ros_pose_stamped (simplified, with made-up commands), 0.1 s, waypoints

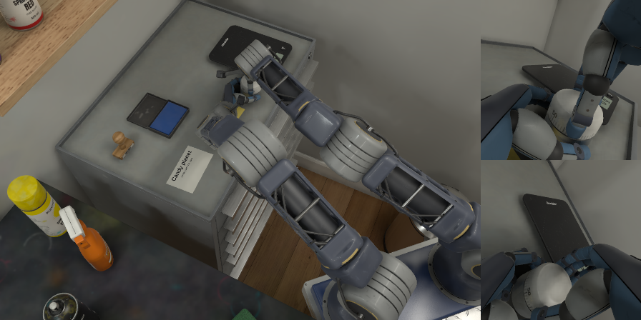R 848 169 54, 0 0 -100, 92 -40 -1, 54, tips 12 5 104, 19 72 105, 4 72 105, -10 65 102. L 845 172 22, 22 -91 -35, -97 -24 1, 55, tips 13 -7 105, 20 -75 106, 5 -75 105, -8 -36 47. Camera 75 452 974, 50 -16 -85, -31 -95 0
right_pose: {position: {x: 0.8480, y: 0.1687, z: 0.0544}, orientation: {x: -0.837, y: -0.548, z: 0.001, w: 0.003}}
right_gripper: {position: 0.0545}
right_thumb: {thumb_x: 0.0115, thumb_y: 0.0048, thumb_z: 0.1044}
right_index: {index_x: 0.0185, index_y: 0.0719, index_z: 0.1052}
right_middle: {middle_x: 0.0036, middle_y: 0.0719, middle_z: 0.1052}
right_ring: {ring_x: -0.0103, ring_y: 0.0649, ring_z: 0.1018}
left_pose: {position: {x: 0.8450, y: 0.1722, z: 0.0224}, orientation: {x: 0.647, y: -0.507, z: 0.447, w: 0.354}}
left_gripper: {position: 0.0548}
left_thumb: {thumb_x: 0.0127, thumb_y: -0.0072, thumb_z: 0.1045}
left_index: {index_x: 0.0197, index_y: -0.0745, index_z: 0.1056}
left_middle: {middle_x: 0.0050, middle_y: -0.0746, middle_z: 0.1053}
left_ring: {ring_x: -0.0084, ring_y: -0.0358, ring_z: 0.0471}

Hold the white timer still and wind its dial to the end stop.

right_pose: {position: {x: 0.8483, y: 0.1696, z: 0.0543}, orientation: {x: -0.899, y: -0.439, z: 0.001, w: 0.001}}
right_gripper: {position: 0.0403}
right_thumb: {thumb_x: 0.0178, thumb_y: 0.0499, thumb_z: 0.0914}
right_index: {index_x: 0.0172, index_y: 0.0476, index_z: 0.1012}
right_middle: {middle_x: 0.0037, middle_y: 0.0574, middle_z: 0.1021}
right_ring: {ring_x: -0.0103, ring_y: 0.0599, ring_z: 0.1018}
left_pose: {position: {x: 0.8442, y: 0.1729, z: 0.0227}, orientation: {x: 0.652, y: -0.501, z: 0.450, w: 0.348}}
left_gripper: {position: 0.0398}
left_thumb: {thumb_x: 0.0153, thumb_y: -0.0427, thumb_z: 0.0955}
left_index: {index_x: 0.0187, index_y: -0.0551, index_z: 0.1036}
left_middle: {middle_x: 0.0051, middle_y: -0.0551, middle_z: 0.1013}
left_ring: {ring_x: -0.0084, ring_y: -0.0345, ring_z: 0.0483}
